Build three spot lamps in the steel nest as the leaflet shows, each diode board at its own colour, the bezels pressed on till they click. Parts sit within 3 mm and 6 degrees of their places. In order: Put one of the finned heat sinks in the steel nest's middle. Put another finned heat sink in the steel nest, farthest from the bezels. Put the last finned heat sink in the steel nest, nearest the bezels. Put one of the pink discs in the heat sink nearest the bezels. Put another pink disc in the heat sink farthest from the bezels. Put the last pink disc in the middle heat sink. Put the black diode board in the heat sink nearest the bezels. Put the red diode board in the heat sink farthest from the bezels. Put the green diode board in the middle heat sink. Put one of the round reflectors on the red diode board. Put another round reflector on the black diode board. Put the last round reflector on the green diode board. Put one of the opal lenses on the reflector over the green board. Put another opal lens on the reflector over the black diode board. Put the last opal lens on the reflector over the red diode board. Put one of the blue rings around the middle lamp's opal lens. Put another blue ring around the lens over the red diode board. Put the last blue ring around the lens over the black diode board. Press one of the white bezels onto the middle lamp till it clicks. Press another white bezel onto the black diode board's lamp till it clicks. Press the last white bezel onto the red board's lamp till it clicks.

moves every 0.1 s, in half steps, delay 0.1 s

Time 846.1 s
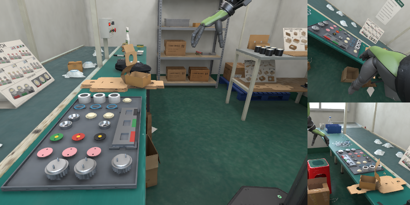C525 R559524448500600500400500506096t515488623i521606624m504606625r487607622e596412482

hold
B500500497
B500500488
B500500474
B500500461
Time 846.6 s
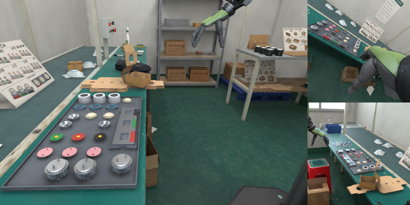C525 R561524452500600500400500509096t515488623i521606624m504606625r487607622e600412484

R504500502 B500500450
B500500441
B500500433
B500500427
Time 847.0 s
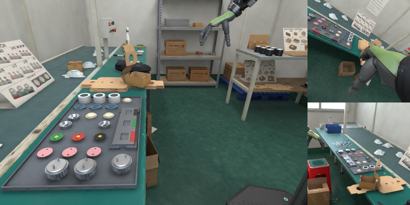C525 R576524467500600500403500525096t515488623i521606624m504606625r487607622e620413493

R500500500 B500500423
B500500422
B500500422
B500500424
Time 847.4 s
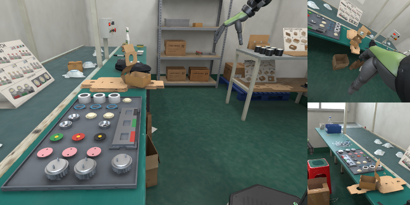C525 R599524484500600500412500547096t515488623i521606624m504606625r487607622e648413499

B500500429
B500500436
B500500445
B500500454
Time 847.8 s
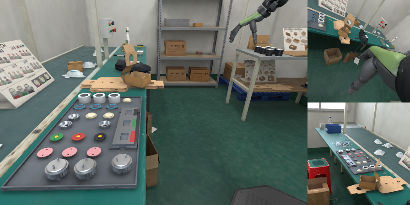C525 R622524493500600500422500563096t515488623i521606624m504606625r487607622e672413499

B500500466
B500500479
R496498500
B506500499
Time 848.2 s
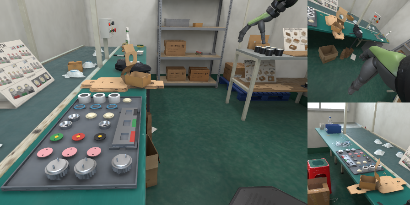C525 R630524496500600500427500568096t515488623i521606624m504606625r487607622e681413497

B517500501
R496502502 B531500500
B542500500
B551500500
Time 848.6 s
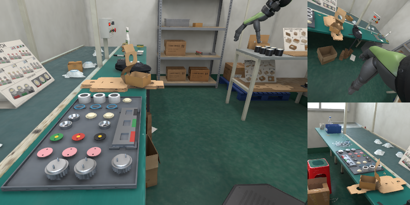C525 R622524503500600500427500568096t515488623i521606624m504606625r487607622e672412505

B558500501
B564500501
B566500500
B566500500
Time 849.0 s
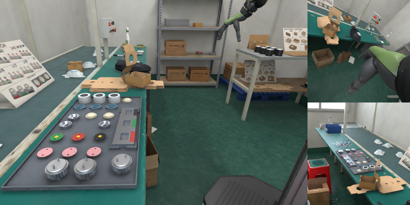C525 R602524521500600500427500568096t515488623i521606624m504606625r487607622e652412523

B563500500
B557500500
B549500500
B539500500
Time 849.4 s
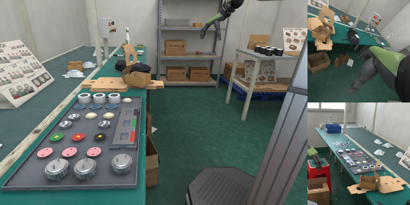C525 R583524538500600500427500568096t515488623i521606624m504606625r487607622e634412540

B527500500
B515500500
B505500501
B500500504
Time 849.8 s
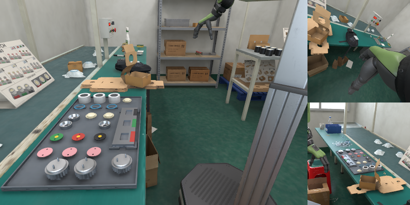C525 R578524543500600500427500568096t515488623i521606624m504606625r487607622e628412545

B499500509
B499500515
B500500520
B500500525
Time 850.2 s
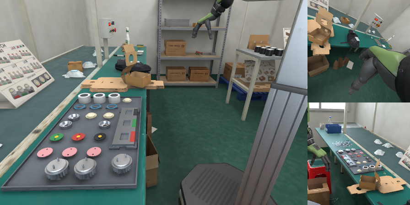C525 R574524542500600500424500565096t515488623i521606624m504606625r487607622e624412545

B500500530
B500500534
B500500539
R498500498 B500500543
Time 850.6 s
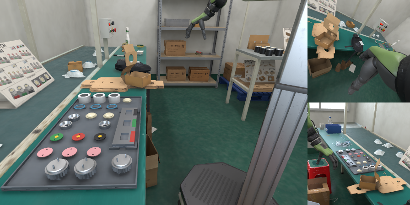C525 R562524538500600500418500557096t515488623i521606624m504606625r487607622e612412546

B500500548
B500500552
B500500556
B500500560
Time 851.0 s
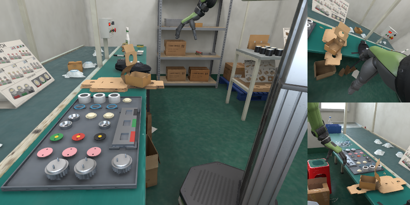C525 R545524529500600500410500544096t515488623i521606624m504606625r487607622e592412545

R498498500 B500500563
B500500566
B500500570
B500500573
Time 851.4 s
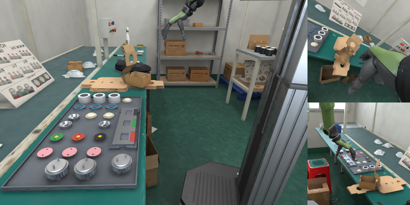C525 R525524515500600500403500526096t515488623i521606624m504606625r487607622e568412540

R500500498 B500500576
B500500579
B500500581
B500500583
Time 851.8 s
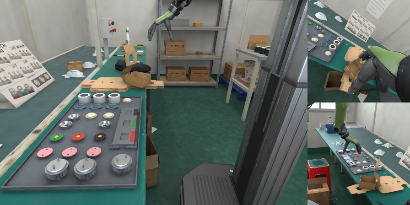C525 R506524493500600500400500503096t515488623i521606624m504606625r487607622e542412527

B500500584
B500500586
B500500588
B500500589
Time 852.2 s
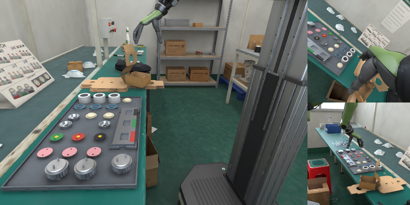C525 R491524465500600500402500478096t515488623i521606624m504606625r487607622e518412507

B500500589
B500500589
B500500590
B500500590
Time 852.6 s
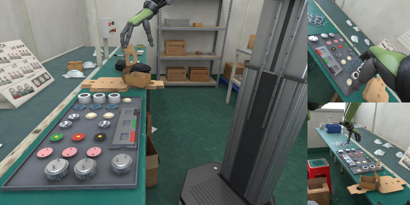C525 R484524433500600500412500453096t515488623i521606624m504606625r487607622e499412481

B500500589
B500500588
B500500586
B500500585
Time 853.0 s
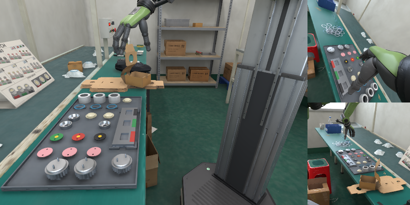C525 R485524401500600500426500432096t515488623i521606624m504606625r487607622e487412451

B500500584
B500500582
B500500579
B500500577
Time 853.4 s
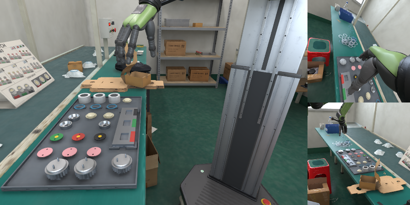C525 R494524372500600500445500416096t515488623i521606624m504606625r487607622e484412421

B500500574
B500500571
B500500567
B500500564
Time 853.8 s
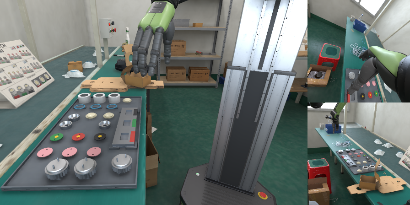C525 R507524349500600500464500407096t515488623i521606624m504606625r487607622e487412394

B500500561
B500500557
B500500553
B500500549
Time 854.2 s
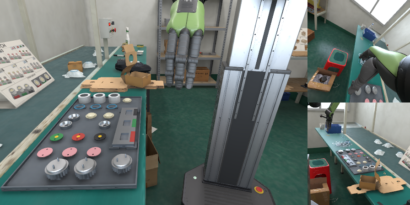C525 R521524333500600500480500402096t515488623i521606624m504606625r487607622e493412374

B500500545
B500500539
B500500535
R498500502 B500500531
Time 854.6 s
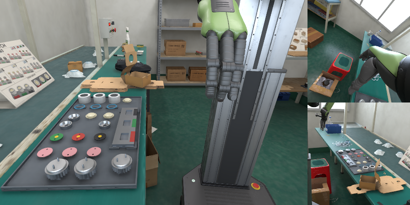C525 R532524323500600500492500400096t515488623i521606624m504606625r487607622e500412361

B500500526
B500500520
B500500516
B500500511
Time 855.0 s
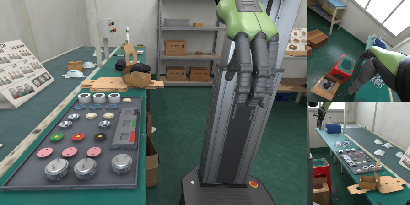C525 R539524319500600500499500400096t515488623i521606624m504606625r487607622e503412354

B500500506
hold
hold
hold
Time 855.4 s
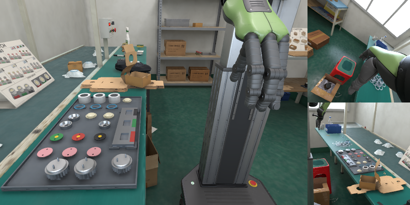C525 R540524318500600500500500400096t515488623i521606624m504606625r487607622e504412353

hold
R494500496498502502500
R485498491496506502500
R473496486492510504500
R461494484488514505500
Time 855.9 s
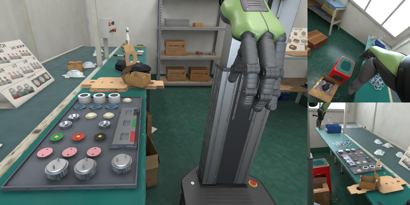C525 R536524316499600497496497400096t515488623i521606624m504606625r487607622e502413355

R449494481486518507500
R437492480483522509500
R425492483481528513500
R411492489479532515500
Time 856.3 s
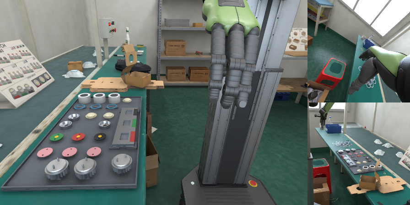C525 R523522312491598485480484403096t515488623i521606624m504606625r487607622e495418362

R398492498479536517500
R387492509481542519500
R380494525483546521500
R377498541485550523500
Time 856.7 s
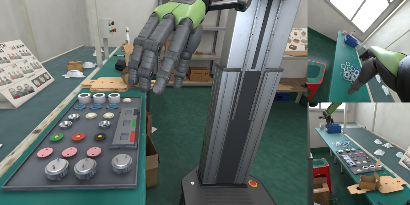C525 R499521313472593477457467416096t515488623i521606624m504606625r487607622e486428376

R376502561488552525500
R379508583492556526500
R384514603496560526500
R395518620501562524500
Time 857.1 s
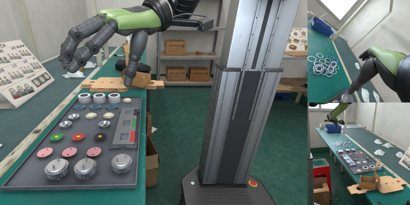C525 R472522330449585488434452441096t515488623i521606624m504606625r487607622e481441392

R414518625503560520500
R435520614499560514500
R455522587494556506500
R473528554486550495500
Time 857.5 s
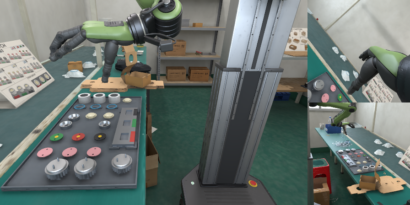C525 R458527354442580511420446474096t515488623i521606624m504606625r487607622e482458410

R488536527481544491500
R501542510479538487500
R516546497479534483500
R527548488481530481500
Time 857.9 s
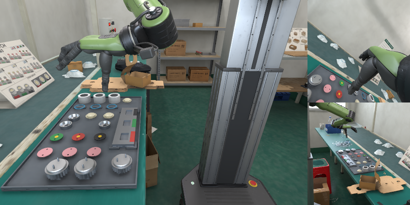C525 R458536357454588515412453506096t515488623i521606624m504606625r487607622e489478416

R535550482483528479500
R539550476485524479500
R544546471485520479500
R546540469487516481500
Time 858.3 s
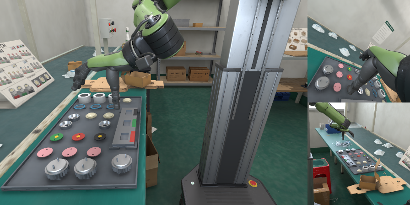C525 R466546353469594512409467525096t515488623i521606624m504606625r487607622e497491413

R546534469491512483500
R542528468493510484500
R536522472493508488500
R529516478495506490500
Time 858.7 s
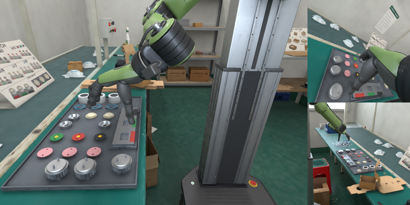C525 R476553345483598507409481536096t515488623i521606624m504606625r487607622e506503406

R521510485
R511504491498500496500
R504502496
hold
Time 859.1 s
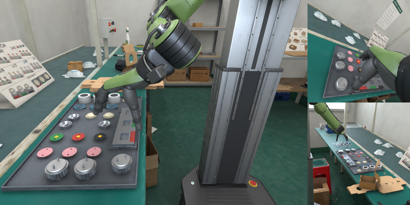C525 R479555343486599506409485537096t515488623i521606624m504606625r487607622e508505405

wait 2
Rr500497501
Ri501500500m501500500r500476499
Ri502500500m502500500r501442481
Ri502500500r502440455
Rr503462449
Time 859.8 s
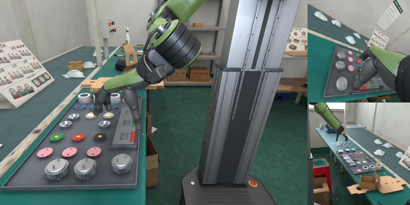C525 R479555343486599506408485537096t515488623i522605624m505606625r488563613e508505405

hold
Rr501499489
Rr500500495
R500504500500504500500t500505501i501491501m500494500
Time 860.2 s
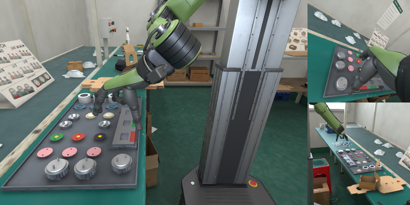C525 R479555343486599506408485537096t515488623i523606624m506606625r490540570e508505405

R500516500498512498500t500512501i501485501m500488500
R502528498498520496500i500486501m500488500
R502536498496524496500t500513500i500490500m500488500r500500499
R502538498496524498500t500506500i500496500m500495500
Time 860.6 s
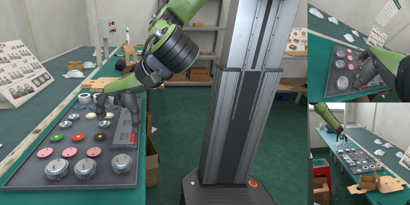C525 R479559343489599507413487547078t515499624i524591626m506594625r490540567e512507401

R502536500496524498500t500507500i500497500m500495500
R502536500498524498500i500499500m500499500
R502536500498524498500t500513500i500495500m500494500r500501498
R500536498498524500500t500501500i500501500m500499500r500501500
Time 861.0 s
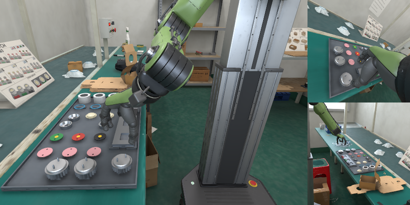C525 R480567343492599506422490562066t515507624i524587626m506589625r490540566e516510395

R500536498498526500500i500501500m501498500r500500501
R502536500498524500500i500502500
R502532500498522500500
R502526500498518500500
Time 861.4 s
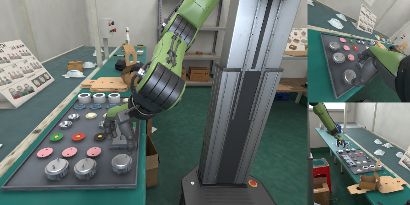C525 R480575342493600506434491575063t515508624i524587626m507587625r490540566e519511389

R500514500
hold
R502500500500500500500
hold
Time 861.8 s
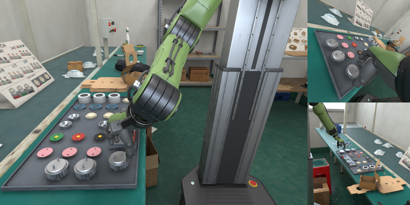C525 R480577342493600506439491579064t515508624i524587626m507586625r490540566e520511387

R498500504500496500500
R487500513500482500500
R479498523500470500500
R474498527502464500500
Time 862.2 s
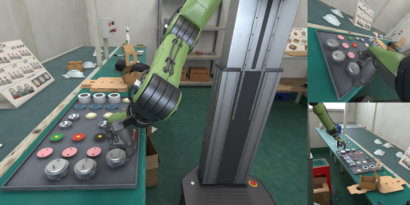C525 R478578344493600506433491573064t515507624i524587626m507586625r490540566e518511393

R478498525502468500500
R489500513500482502500
hold
hold
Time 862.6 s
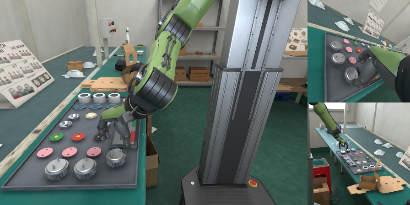C525 R475577348491600505421490560064t515507624i524587626m507586625r490540566e515510400

hold
hold
R500522500498498496500
R498544500498498494500
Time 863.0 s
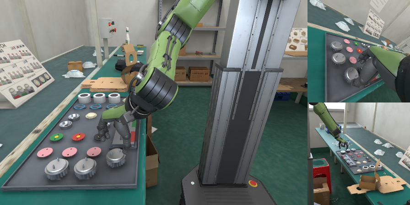C525 R475578348491600504421490560064t515507624i524587626m507586625r490540566e516510399

R500552500496498494500
R500546500496500494500t500505500i500497500m500496500
R500532500t500506500i500496500m500495500
R500516500498500498500i500496500m500495500
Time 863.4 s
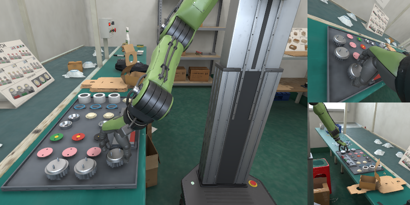C525 R475588348496600503420496560060t515510624i524585626m507584625r490540566e519512396

R500506500t500505500i500496500m500495500
Rt500504500i500495500m500495500
Rt500499500i500495500m500495500
Ri500495500m499500500
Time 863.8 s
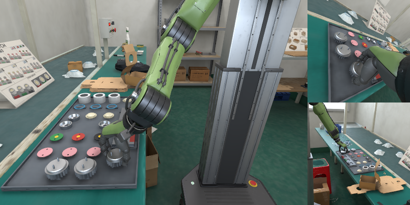C525 R475589348497600502420496560051t515513624i524579626m507579626r490540566e519512396

R500494500500498500500t500505500i500498500m499497500r500500499
R507472490500488500500t501519498i499494499m500493498r500500497
R511446483502476502500t502531494i499489498m500487496
R515428477502466502500t502532492i499485497m500484495r500500497
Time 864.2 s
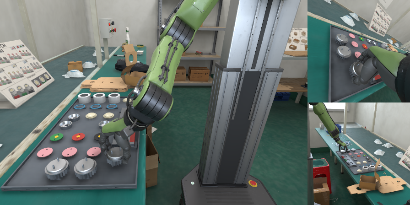C525 R476584346496600502415496552048t515515624i524578626m506579625r490540564e517511400

R518422475502462502500t502532492i499483497m499482495r500500497
R518424473502464504500i498483497r500500497
R516432475502468504500r500500497
R511460485502480502500t503533491i498484497m500483495r500500497
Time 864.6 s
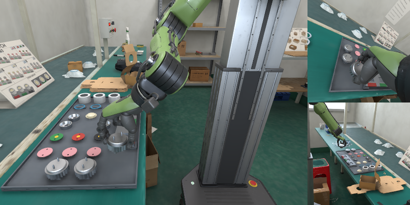C525 R479568341493600502404493528047t515515625i524577625m506578625r490540560e512507406

R504486494
Rr500501497
hold
hold
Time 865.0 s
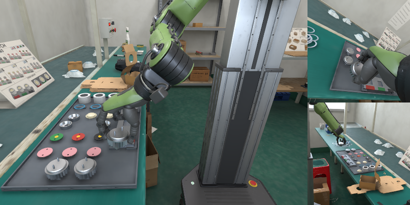C525 R479566340493600502404492525047t515516625i524577625m506578625r490541557e511507406

Rr500501499
hold
R502500498
Rr500501499
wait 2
B500500497
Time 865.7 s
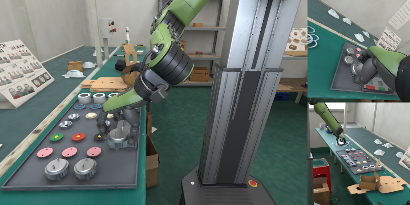C525 R480566340493600502404493525047t515516625i524577625m506578625r490543555e511507406

B500500488
B500500473
R500500502 B500500458
B500500446
